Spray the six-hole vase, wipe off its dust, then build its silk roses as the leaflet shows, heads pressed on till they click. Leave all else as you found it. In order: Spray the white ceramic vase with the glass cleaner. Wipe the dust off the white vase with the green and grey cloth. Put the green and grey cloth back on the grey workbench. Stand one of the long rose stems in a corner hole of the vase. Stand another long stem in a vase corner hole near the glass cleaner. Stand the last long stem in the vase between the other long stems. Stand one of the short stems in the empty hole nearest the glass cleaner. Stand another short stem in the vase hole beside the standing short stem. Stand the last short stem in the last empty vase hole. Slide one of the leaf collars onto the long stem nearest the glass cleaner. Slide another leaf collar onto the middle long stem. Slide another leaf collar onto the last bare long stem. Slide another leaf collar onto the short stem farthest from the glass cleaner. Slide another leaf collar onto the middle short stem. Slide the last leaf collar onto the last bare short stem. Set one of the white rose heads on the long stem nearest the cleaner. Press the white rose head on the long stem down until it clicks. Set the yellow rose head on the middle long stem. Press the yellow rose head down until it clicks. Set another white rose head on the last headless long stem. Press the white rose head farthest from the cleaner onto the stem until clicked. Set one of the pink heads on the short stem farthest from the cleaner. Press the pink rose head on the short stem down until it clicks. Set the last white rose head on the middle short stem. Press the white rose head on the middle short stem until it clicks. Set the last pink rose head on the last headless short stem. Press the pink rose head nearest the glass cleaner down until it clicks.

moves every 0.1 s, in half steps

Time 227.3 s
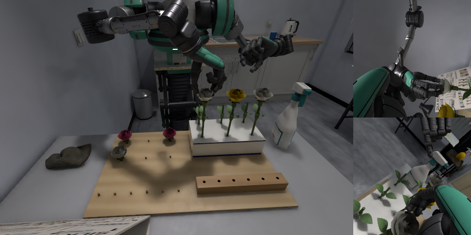C533 R527554373499600501595501530043t515518624i524575626m506575625r490540566l479539559e438510410 L566543394454545423582554483010t515471624i515435625m506457574r490460566l478461559e614558502

hold
Rt500503500i499497500
Rt500506499i499497499m500497499r500500499l500500499
R500504500t500507499i499496499m500496499r500500498l500500498
R500508500t500507499m500495499r500500497
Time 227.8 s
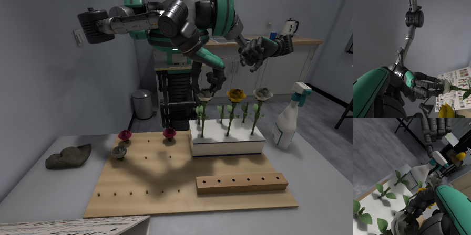C533 R527554373499600501595500530036t515520624i523571625m506573625r490540565l479539558e438511410 L566543394454545423582554483010t515471624i515435625m506457574r490460566l478461559e614558502

R500514500i500497500l500500498
R500518500
R499518498r500501499
Rr500501499l501500499
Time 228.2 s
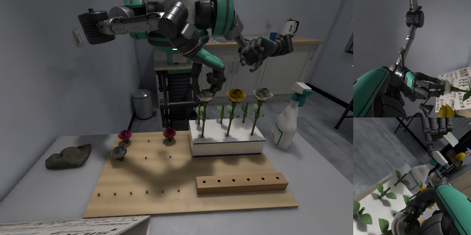C533 R527555373499600500595500530036t515520624i524570625m506572625r490541563l478539557e438511410 L565543394454545423582554483010t515471624i515435625m506457574r490460566l478461559e614558502

Rr500501498
R499510498l501501499
Rt501507499l500501499
R498508501t500503500i500499500m500498500
R500502500t500499500i500499500m500499500r500500501l500499501
